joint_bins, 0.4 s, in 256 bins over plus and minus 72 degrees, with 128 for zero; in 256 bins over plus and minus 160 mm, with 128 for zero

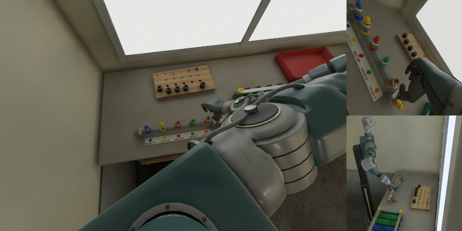R joints 36 102 -106 131 -28 -32 105, 229 -349 126, -4 -5 -100, 100 9 -4, 19, tips 17 23 107, 17 71 108, 7 43 73, -9 40 65, -21 40 58. Torso joints 906. Base. Head -34 66. Camera 99 -40 754, 34 -23 -91, -57 -82 0

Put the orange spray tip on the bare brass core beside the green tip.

122 123 157 114 171 143 98 50 128 128 128 128 128 128 128 128 129 128 128 128 128 128 129 128 128 128 128 128 128
